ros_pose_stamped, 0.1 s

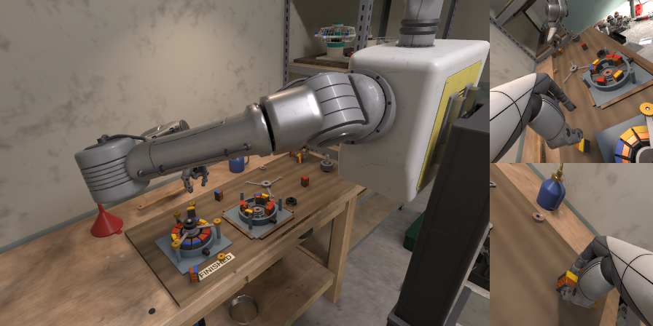R 606 -387 55, 0 0 -100, 96 28 0, 10, tips 15 32 134, 17 69 135, 7 47 78, -11 44 69. L 583 222 171, 0 0 -100, -9 100 0, 22, tips 14 -24 134, 16 -77 135, 7 -47 80, -11 -44 71. Base. Camera -173 654 709, 67 -58 -47, -67 -74 -4
right_pose: {position: {x: 0.6064, y: -0.3874, z: 0.0546}, orientation: {x: 0.600, y: 0.800, z: 0.000, w: 0.001}}
right_gripper: {position: 0.0102}
right_thumb: {thumb_x: 0.0155, thumb_y: 0.0317, thumb_z: 0.1340}
right_index: {index_x: 0.0166, index_y: 0.0690, index_z: 0.1350}
right_middle: {middle_x: 0.0066, middle_y: 0.0472, middle_z: 0.0778}
right_ring: {ring_x: -0.0109, ring_y: 0.0437, ring_z: 0.0686}
left_pose: {position: {x: 0.5833, y: 0.2220, z: 0.1708}, orientation: {x: -0.045, y: 0.999, z: 0.000, w: 0.000}}
left_gripper: {position: 0.0220}
left_thumb: {thumb_x: 0.0142, thumb_y: -0.0239, thumb_z: 0.1339}
left_index: {index_x: 0.0164, index_y: -0.0773, index_z: 0.1351}
left_middle: {middle_x: 0.0070, middle_y: -0.0468, middle_z: 0.0798}
left_ring: {ring_x: -0.0106, ring_y: -0.0435, ring_z: 0.0710}
base: {forward: 0.0000, left: 0.0000, turn_left: 0.000}

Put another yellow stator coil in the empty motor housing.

right_pose: {position: {x: 0.6048, y: -0.3827, z: 0.0694}, orientation: {x: 0.593, y: 0.805, z: 0.000, w: 0.000}}
right_gripper: {position: 0.0000}
right_thumb: {thumb_x: 0.0171, thumb_y: 0.0459, thumb_z: 0.1295}
right_index: {index_x: 0.0186, index_y: 0.0560, index_z: 0.1310}
right_middle: {middle_x: 0.0066, middle_y: 0.0471, middle_z: 0.0754}
right_ring: {ring_x: -0.0110, ring_y: 0.0437, ring_z: 0.0656}
left_pose: {position: {x: 0.5832, y: 0.2220, z: 0.1710}, orientation: {x: -0.045, y: 0.999, z: -0.001, w: 0.000}}
left_thumb: {thumb_x: 0.0142, thumb_y: -0.0238, thumb_z: 0.1339}
left_index: {index_x: 0.0164, index_y: -0.0771, index_z: 0.1350}
left_middle: {middle_x: 0.0070, middle_y: -0.0469, middle_z: 0.0800}
left_ring: {ring_x: -0.0106, ring_y: -0.0433, ring_z: 0.0704}
base: {forward: 0.0001, left: 0.0001, turn_left: 0.000}
